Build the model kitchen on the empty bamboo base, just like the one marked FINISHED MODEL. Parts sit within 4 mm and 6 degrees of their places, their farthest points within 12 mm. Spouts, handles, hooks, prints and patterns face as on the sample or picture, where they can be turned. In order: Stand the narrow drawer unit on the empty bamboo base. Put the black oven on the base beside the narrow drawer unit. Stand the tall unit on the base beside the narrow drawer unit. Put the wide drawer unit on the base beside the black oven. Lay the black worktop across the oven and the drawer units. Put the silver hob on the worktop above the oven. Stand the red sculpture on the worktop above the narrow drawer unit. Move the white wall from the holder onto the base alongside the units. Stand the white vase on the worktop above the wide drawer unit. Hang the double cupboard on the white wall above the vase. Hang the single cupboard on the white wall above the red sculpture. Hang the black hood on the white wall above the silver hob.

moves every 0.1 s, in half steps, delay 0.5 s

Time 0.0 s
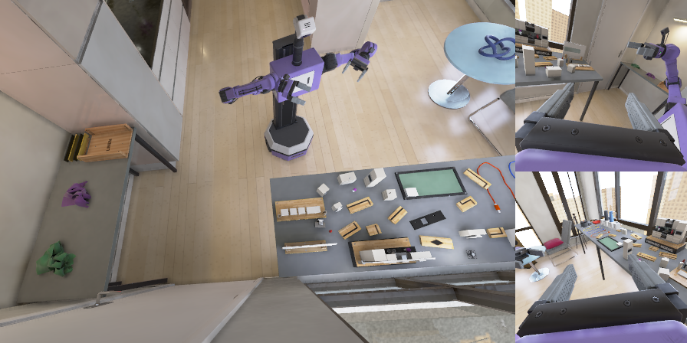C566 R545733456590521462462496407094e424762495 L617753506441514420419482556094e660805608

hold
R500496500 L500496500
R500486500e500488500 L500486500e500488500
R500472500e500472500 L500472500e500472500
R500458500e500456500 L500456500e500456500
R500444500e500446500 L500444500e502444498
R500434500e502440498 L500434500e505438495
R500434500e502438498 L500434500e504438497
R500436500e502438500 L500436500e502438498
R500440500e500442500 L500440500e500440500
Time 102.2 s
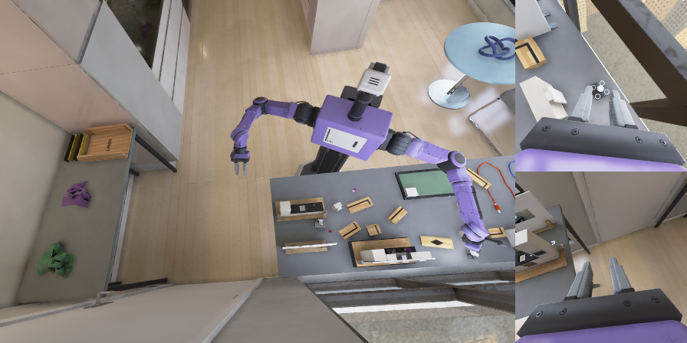C566 R449771360493574434401501510033e479762470 L752818257550577461438500421033e718763362

hold
hold
hold
hold
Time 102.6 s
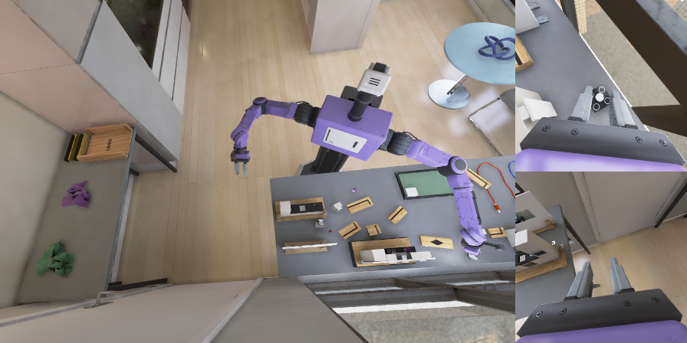C566 R449771360493574434401501510033e479762470 L756827253550577460438500422033e716762355

L500500500500500500467
hold
hold
hold
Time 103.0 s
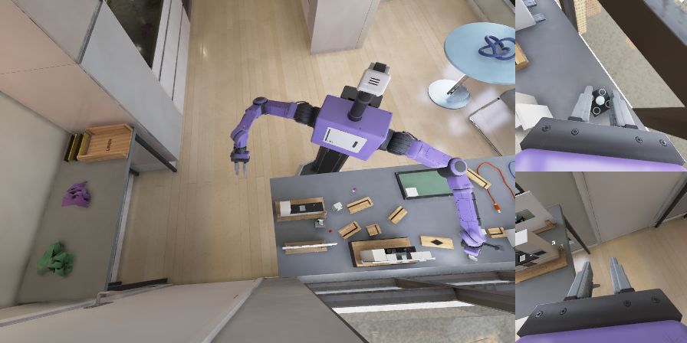C566 R449771360493574434401501510033e479762470 L757829253550577460438500422033e715762353

L500496500
L500476500
L496452499
L478424501500504500500
L457404504500506500500
L432394509500512500500
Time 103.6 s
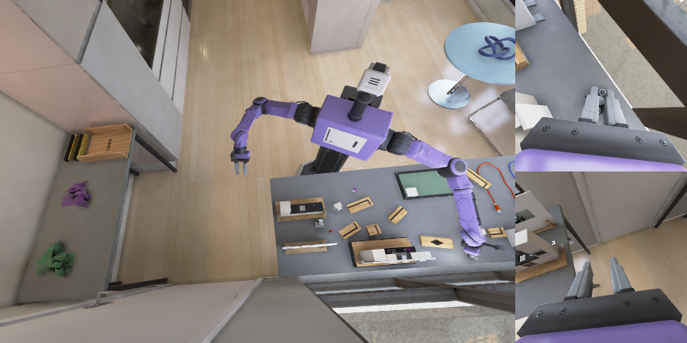C566 R449771360493574434401501510033e479762470 L757829253550577460438500422015e715762353

L416392511500514500500
L403394513500518500500
L397398512500518498500
L391404516500520498500
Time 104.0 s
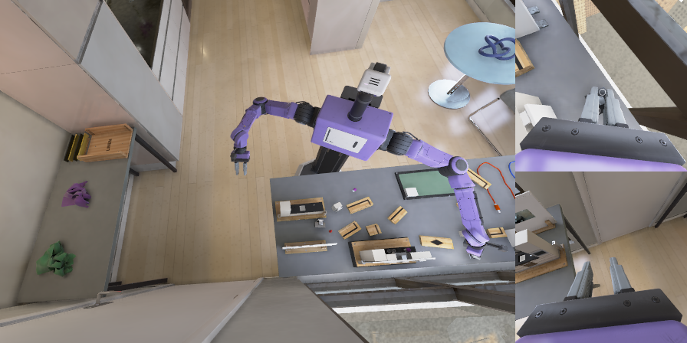C566 R449771360493574434401501510033e479762470 L757823252550577460437500422015e716761355

L383412515500520500500
L375426517502522500500
L368438521502524500500
L362454522502526500500
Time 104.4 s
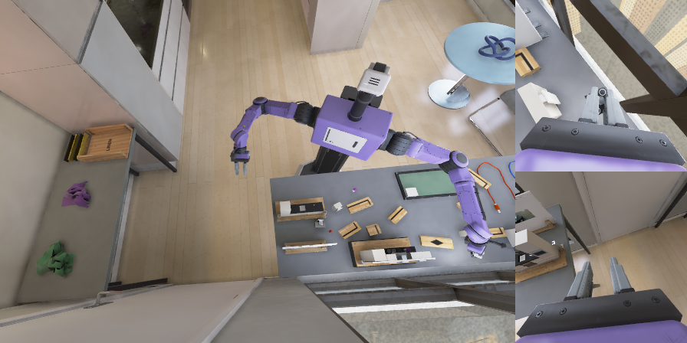C566 R449771360493574434401501510033e479762470 L744806254547577456432499427015e718761362

L359468525502526500500
L355482527500526502500
L355490527500526502500
L353496529500528502500
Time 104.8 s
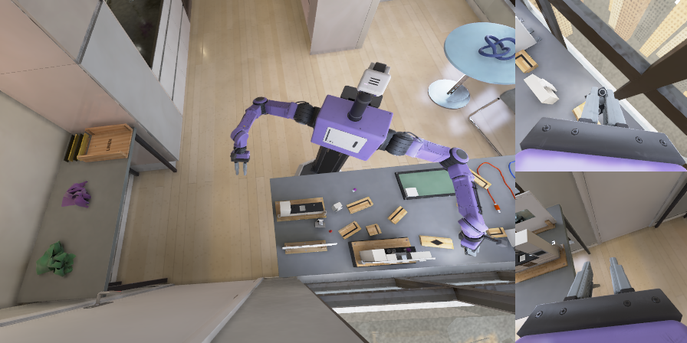C566 R449771360493574434401501510033e479762470 L727792256542576451424500435015e719760365

L353500531502528500500
L352502533502528500500
L352502533502528500500
L354502535500528502500
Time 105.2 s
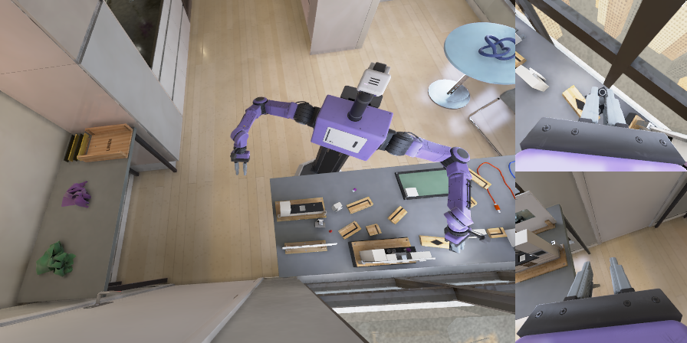C566 R449771360493574434401501510033e479762470 L705785260535576446416501446015e720758365

L354500537500528502500
L356502539500528502500
L356500539502528500500
L357502541502528500500
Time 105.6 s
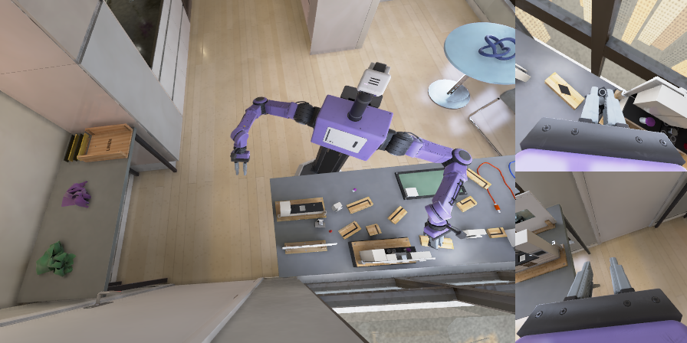C566 R449771360493574434401501510033e479762470 L682785264527576441409501459015e719756361

L357502543502526500500
L357500543500526500500
L357500545500528502500
L358500548500528502500
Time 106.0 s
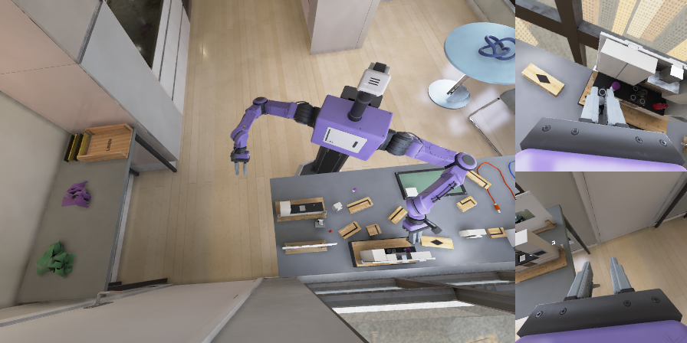C566 R449771360493574434401501510033e479762470 L658785270517576438404500473015e717750352

L358500548500528502500
L358500550502528500500
L358502552502528500500
L358502552502528500500e385462436
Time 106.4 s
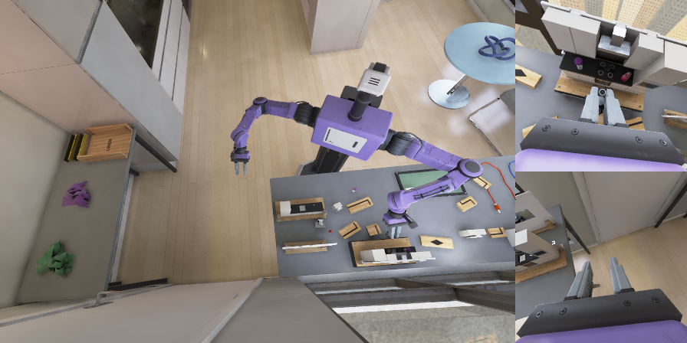C566 R449771360493574434401501510033e479762470 L635785276509576436401501487015e710740339

L358500554500528502500
L360500554500528502500
L359500556500528502500
L359500558502528502500
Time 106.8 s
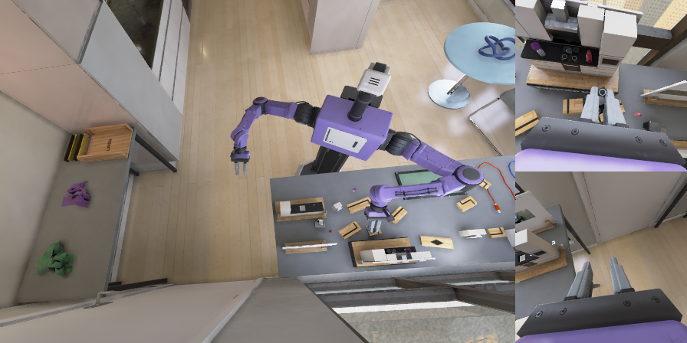C566 R449771360493574434401500511033e479762470 L613785283499576435400501502015e696729326

L359498560502528502500
L361498560502528502500
L363500560500528502500
L364508563500526502500
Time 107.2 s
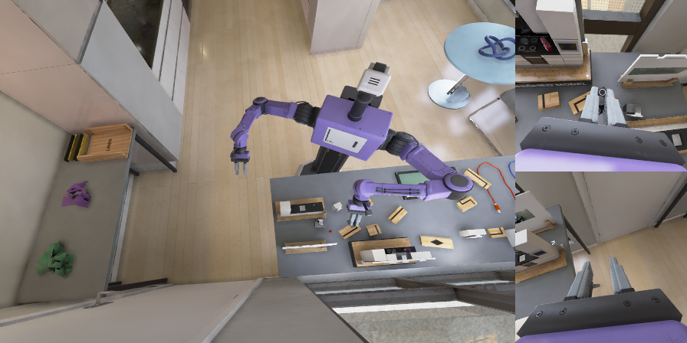C566 R449771360493575434401501511033e479762470 L591785292490576436401501517015e677723317

L364516563500526502500
L373536560500526502500
L382556555500524502500
L405576546500520502500
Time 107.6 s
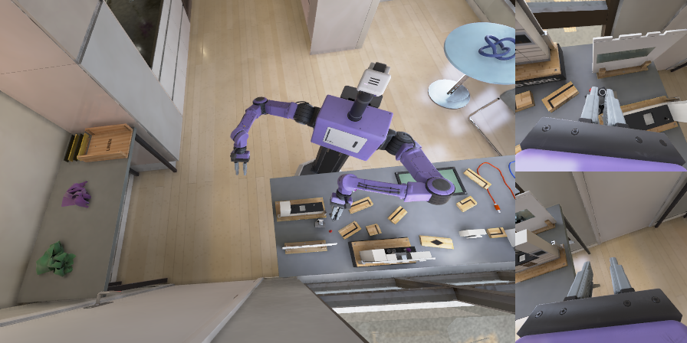C566 R449771360493575434401501511033e479762470 L569785301480577439405501532015e658720312

L429582535500514500500
L457572520500510500500
L478554511
L492534503
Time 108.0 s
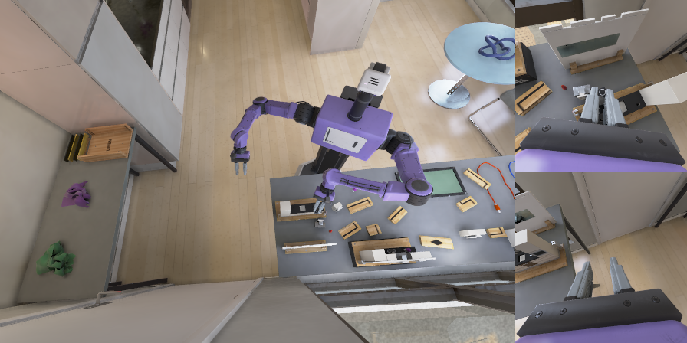C566 R449771360493575434401501511033e479762470 L547788310472577442411501545015e638722313

L498518500
hold
hold
hold
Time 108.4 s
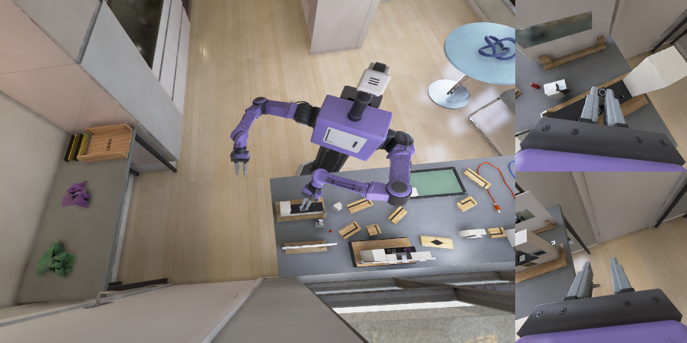C566 R449771360493575434401501510033e479762470 L534799317467577445415501553015e625729314

hold
L500502498
L500508498500500502500
L500512498
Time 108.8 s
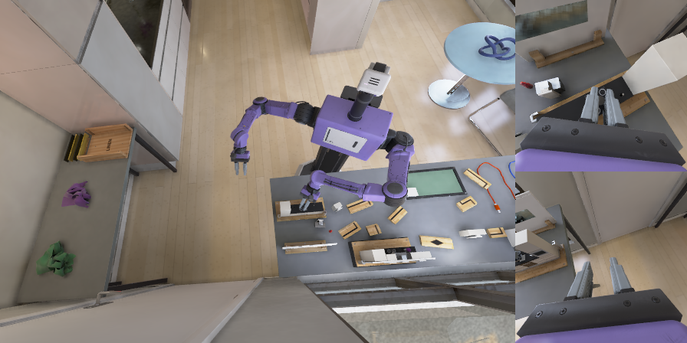C566 R449771360493574434401501510033e479762470 L533804317466577446416500554015e624732314

L500514498
L500514498
L500516500
L500516500
L502516500
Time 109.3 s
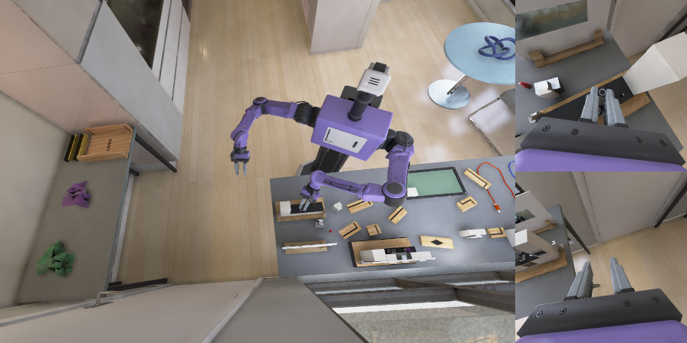C566 R449771360493574434401501510033e479762470 L533805317466577446416500554015e623732314

L502516500
hold
hold
hold
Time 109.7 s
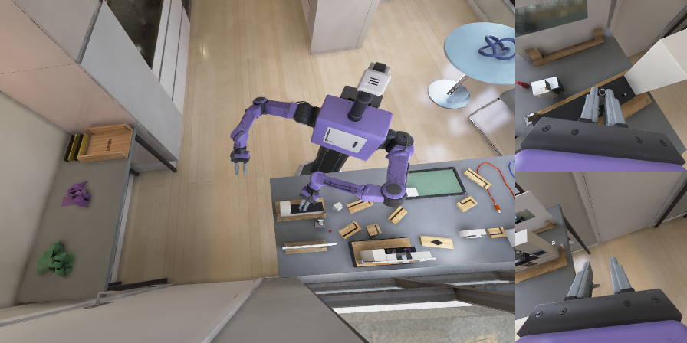C566 R449771360493574434401501510033e479762470 L533807317465576446416500554015e623734314

hold
L500500500
hold
hold
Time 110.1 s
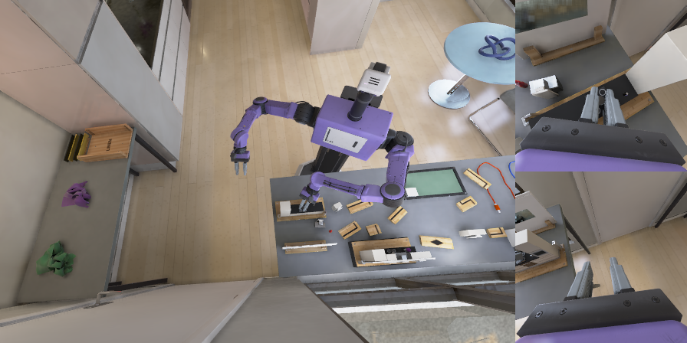C566 R449771360493574434401501510033e479762470 L533809317465576445416500554015e623735314

hold
hold
hold
L500500500500500500511
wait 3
L502492502
L507474511
L516450518
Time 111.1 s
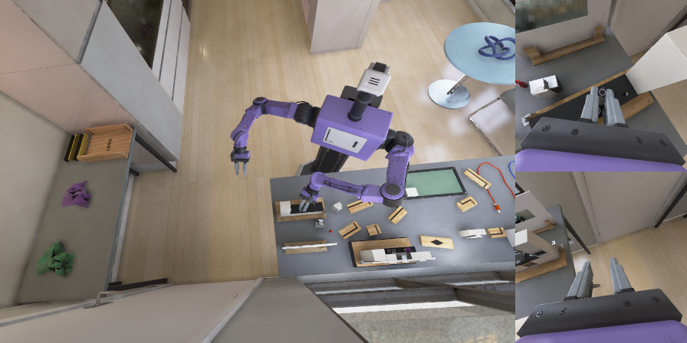C566 R449771360493574434401501510033e479762470 L533809317465576446416500554016e623735314

L529426522
L547428512500502500500
L571462485502506498500
L592502458502508498500
L603534437502508498500
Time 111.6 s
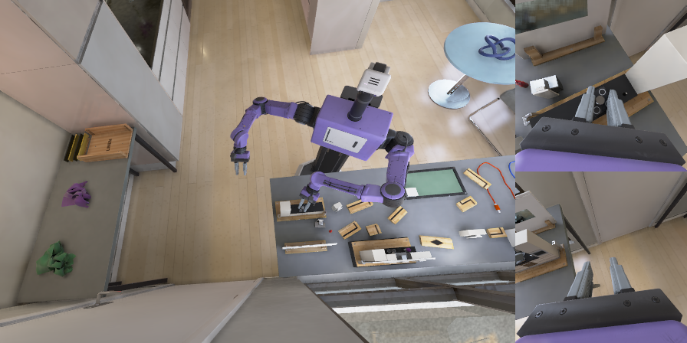C566 R449771360493574434401501510033e479762470 L533807317465576445416500554026e623734314

L608548430502510498500
L609552428502510498500
L609552428503510496497
L608552430503510496497
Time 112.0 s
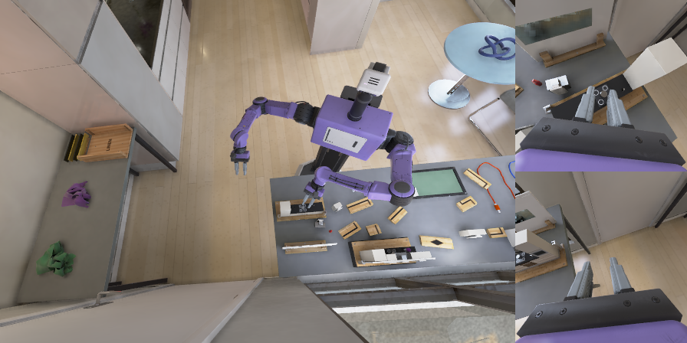C566 R449771360494574433401501510033e479762470 L539797319464576446416500555026e630728313

L604552431502510498500
L594552434502510498500
L574546445
L544538459
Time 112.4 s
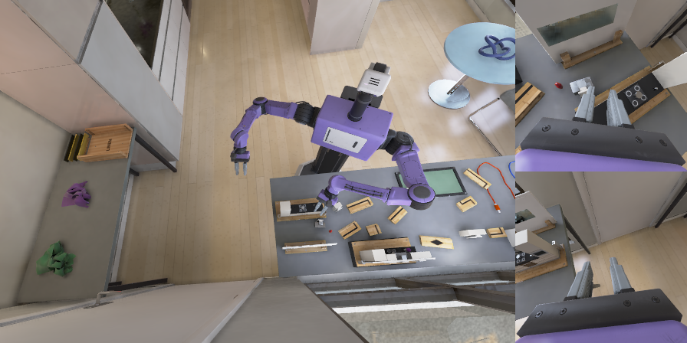C566 R449771360494574434401501510033e479762470 L556803309462577449419500559026e650730309

L518528474
L502518486
L497512492
hold
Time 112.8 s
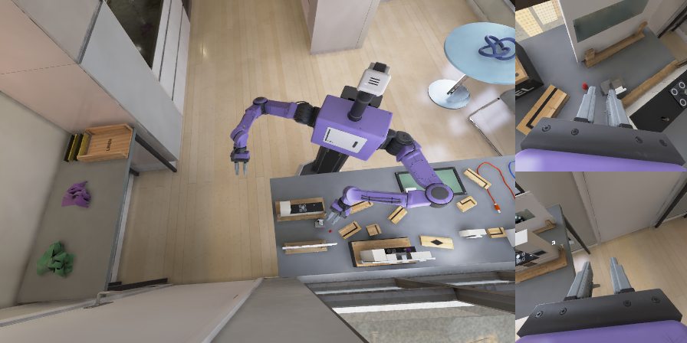C566 R449771360494574434401501510033e479762470 L573811298460578452423500564023e671735312

hold
hold
hold
L493518491500502500500
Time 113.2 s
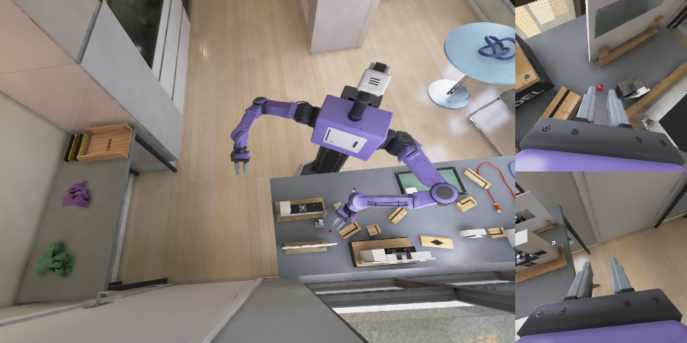C566 R449771360493574434401501510033e479762470 L578817292460579453424500565023e676738313

L486536484
L479556475
L475564472
L477556475
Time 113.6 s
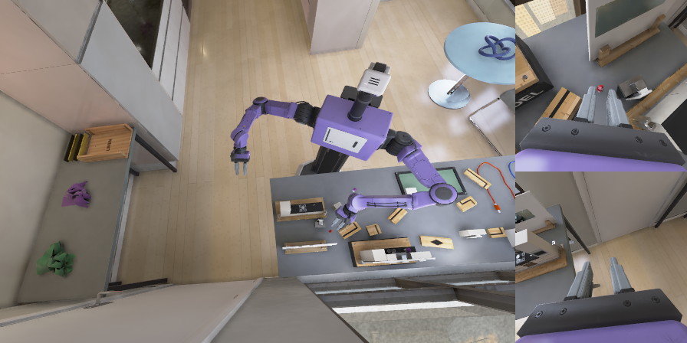C566 R449771360493574434401501510033e479762470 L578818292460579453424500565023e675738313

L483542479
L489526488
L495516493
hold
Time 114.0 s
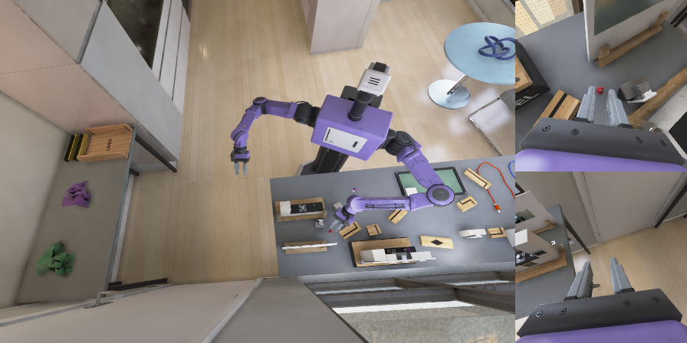C566 R449771360493574434401501510033e479762470 L576822290460579453424500565023e673740312

hold
hold
L500500500
hold
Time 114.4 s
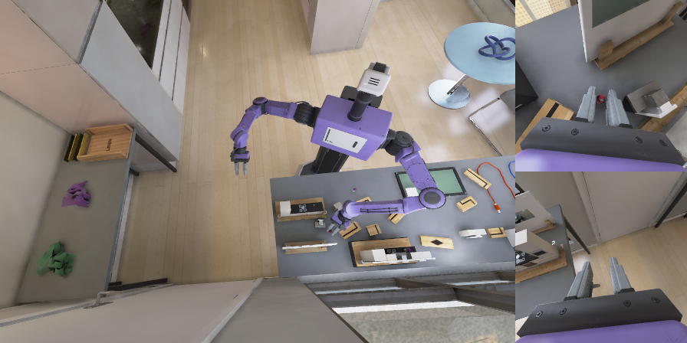C566 R449771360493574434401501510033e479762470 L573830286460579453424500565023e668744310

hold
L500500500500500500478
hold
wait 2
L500486500
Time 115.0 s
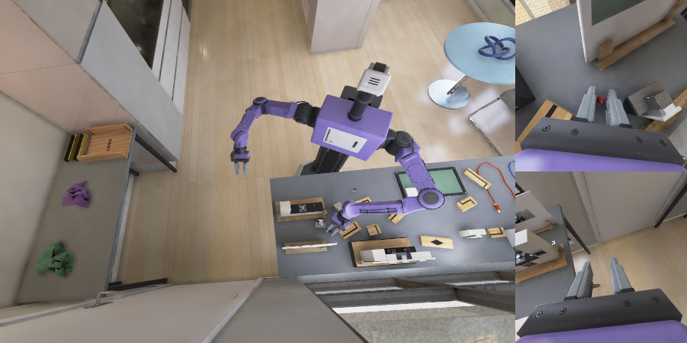C566 R449771360493574434401501510033e479762470 L573831286460579453424500565023e667745310

L500464500
L500430500
L500398500
L484388512502508500500
L458398531502520498500
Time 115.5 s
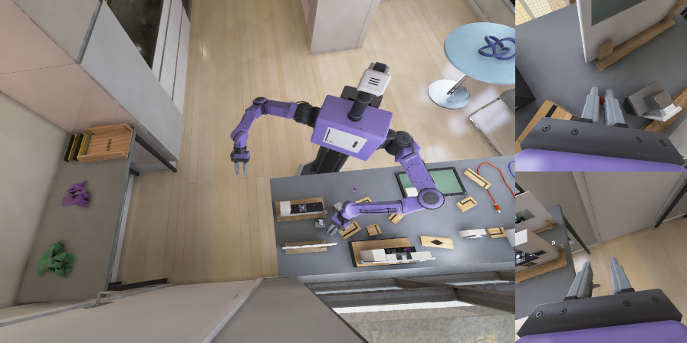C566 R449771360493574434401501510033e479762470 L573831286460579453424500565014e667745310

L426422553500534498500
L404444568500544500500
L393460576500548500500
L388468580500550500500
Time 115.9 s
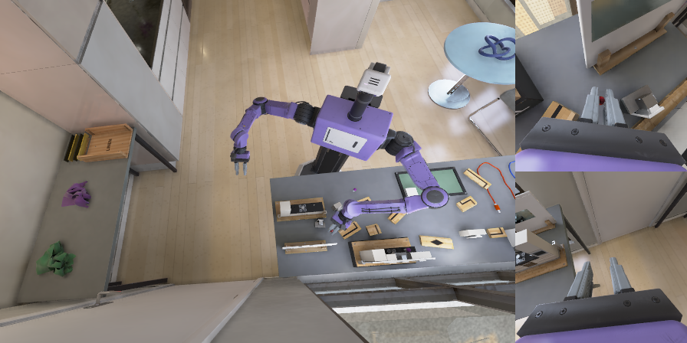C566 R449771360493574434401501510033e479762470 L573822286459579453424500566014e669740311

L388470582500552500500
L390472582500552502500
L390470582502552502500
L390472582502552502500e421500502
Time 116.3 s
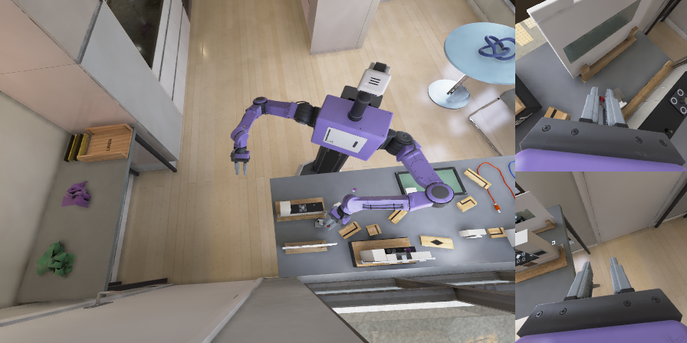C566 R449771360493574434401501510033e479762470 L563808292454579460435500576014e666732311

L395478577500550502500
L406492572500546502500
L428506555500534500500
L457518535500522500500
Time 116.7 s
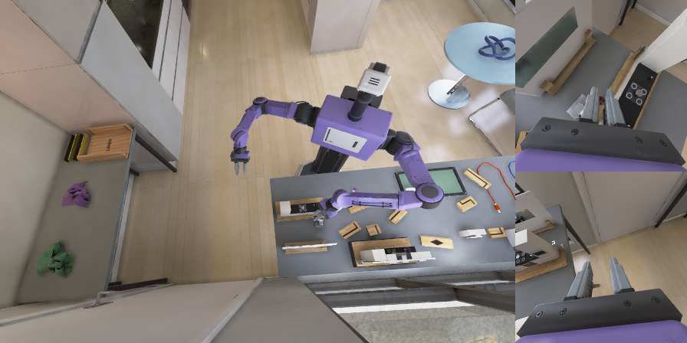C566 R449771360493574434401501510033e479762470 L546803305445579474458501591014e654729310

L482524516
L496520503
L500514500
hold
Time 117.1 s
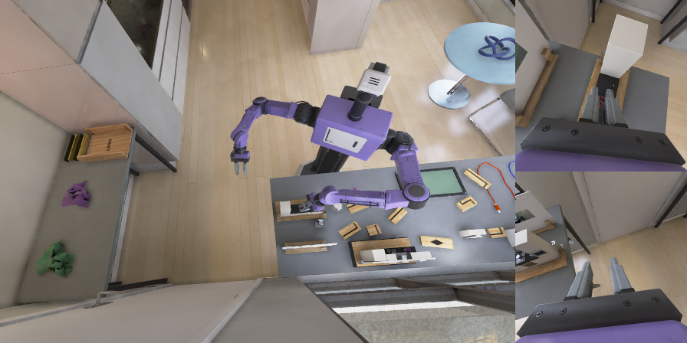C566 R449771360493574434401501510033e479762470 L529800317440579491485500599014e641729310

hold
hold
hold
hold
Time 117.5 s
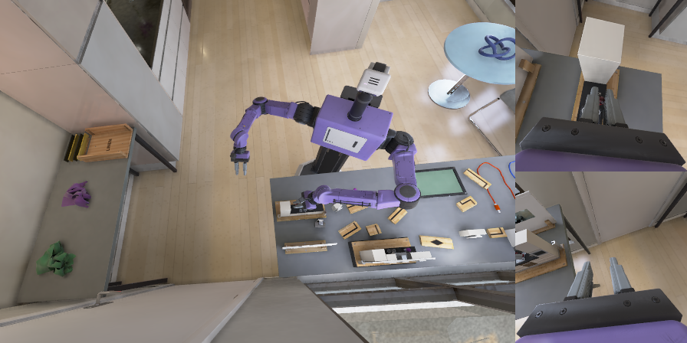C566 R449771360493574434401501510033e479762470 L523802321439579496494500600014e635732311

L498500500
L494502499
L490504499
L488504498500498502500
L486504498
L486504498
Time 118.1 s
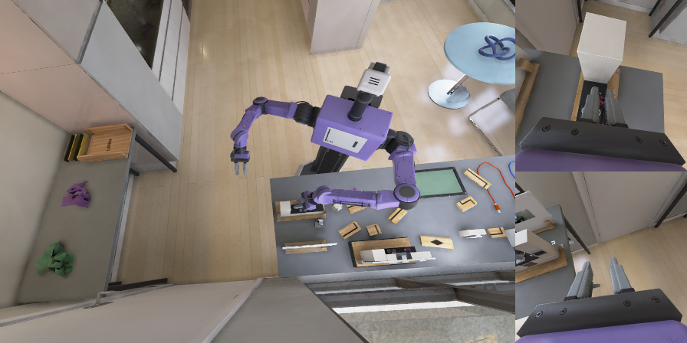C566 R449771360493574434401501510033e479762470 L523803321439579496494500600014e635732311

L486506498
L488508498498500500500
L494512499
L498514500
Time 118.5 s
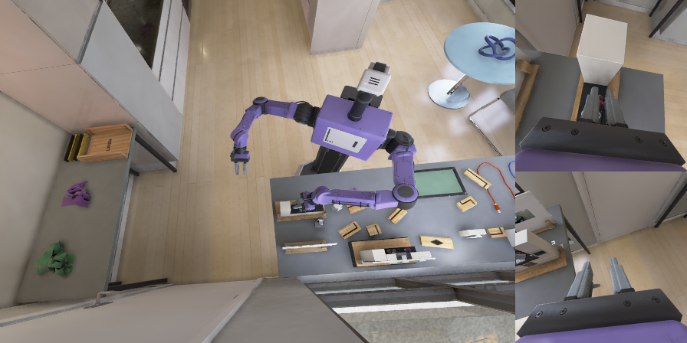C566 R449771360493574434401501510033e479762470 L522804321439579496494500600014e634733311

L500514500
L500514500
L500514500
L500516500
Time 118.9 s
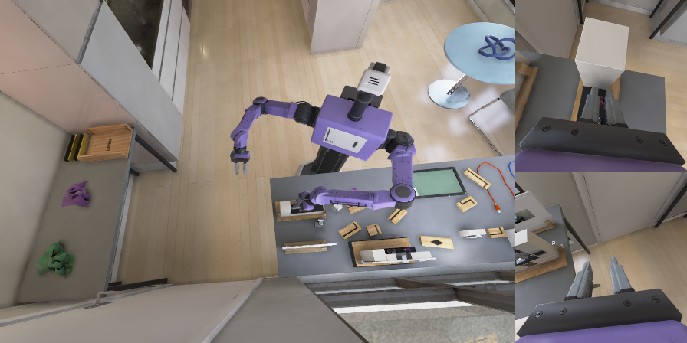C566 R449771360493574434401501510033e479762470 L519805321439579495494501600014e632734311

L502518498
L502518498
L502520498
L502522498
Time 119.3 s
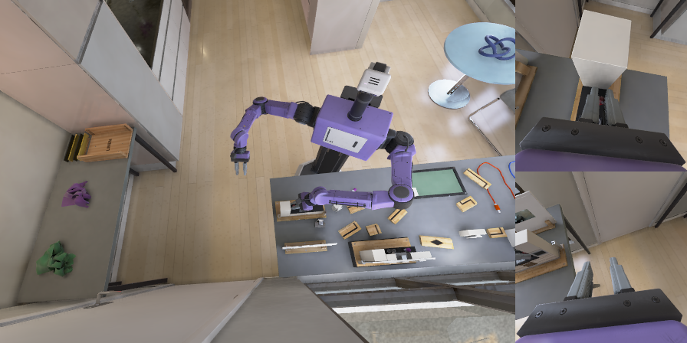C566 R449771360493574434401501510033e479762470 L519807321439579495494501600014e631735311

L500500498500500500500
L500500498500500498500
hold
hold
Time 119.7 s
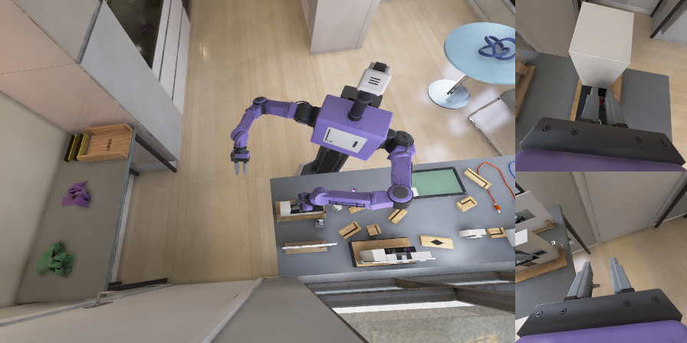C566 R449771360493574434401501510033e479762470 L519809321438578495494501600014e631736311

hold
hold
L500500498500498498512
hold
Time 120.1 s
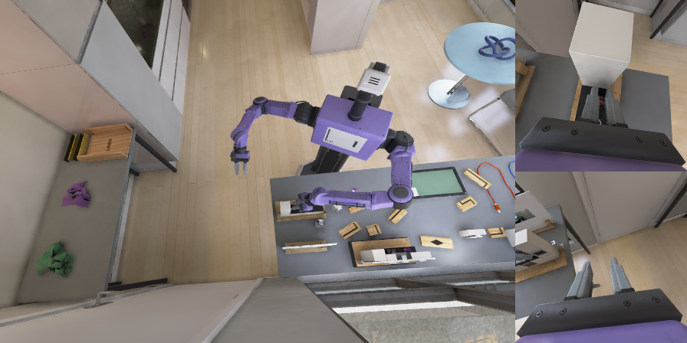C566 R449771360493574434401501510033e479762470 L519809321438578495494501600014e631736311

L502498500
L510480503
L518458502
L528432500
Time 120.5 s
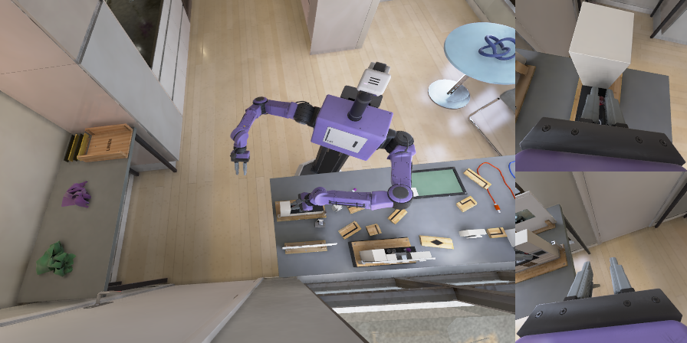C566 R449771360493574434401501510033e479762470 L519809321438579495494501600018e631736311

L538414491
L543414463500500502500
L545422435
L545436407502500502500
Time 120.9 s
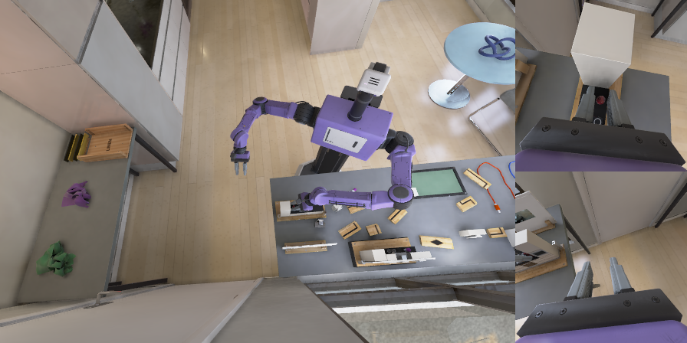C566 R449771360493574434401501510033e479762470 L520808321439579495493501600026e631735311

L543446389502500502500
L542452381502500502500
L543454379501500504500
L543454379
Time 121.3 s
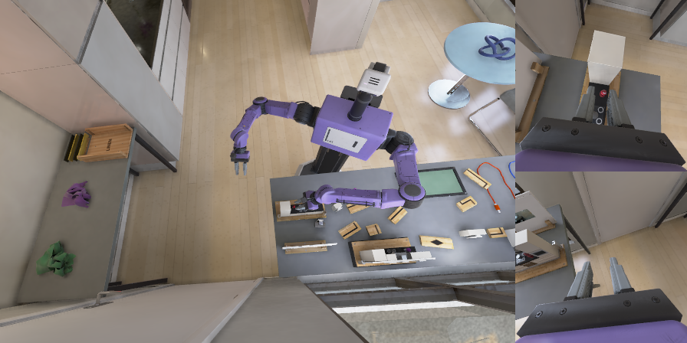C566 R449771360494574434401501510033e479762470 L526795318439579494493501600026e638729311

L543454379
L543454379500500502500
L542454381499500504500
L537462390
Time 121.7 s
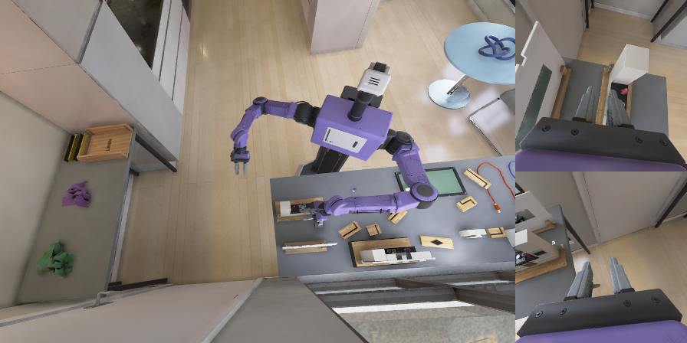C566 R449771360493574434401501510033e479762470 L532786301438578495493500600026e648728310

L527472407
L512490437
L499502466
L492508487
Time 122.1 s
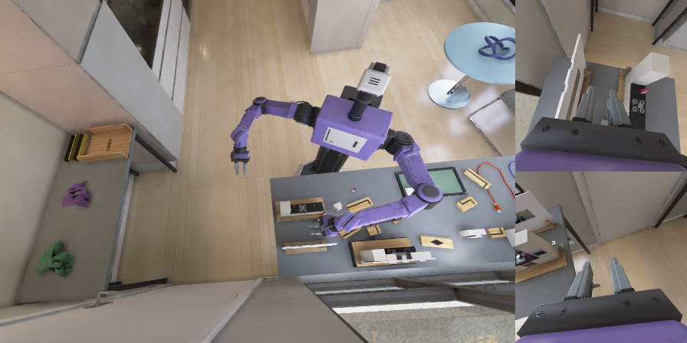C566 R449771360493574434401501510033e479762470 L539779281436577495493500600026e654730310

L493508495
hold
L498502500
hold
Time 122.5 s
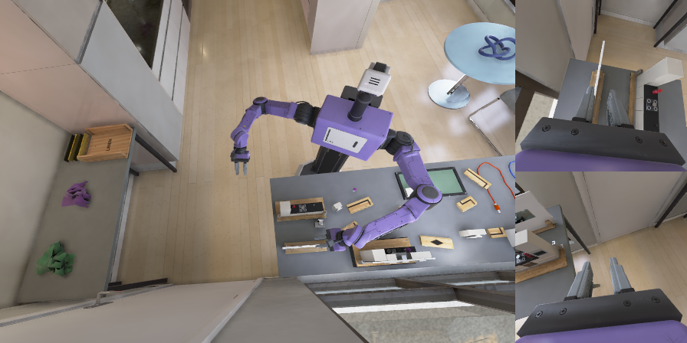C566 R449771360493574434401501510033e479762470 L543775267435576496493500600026e653731309

hold
L488518496502500502500
L476536495504502503500
L465556493
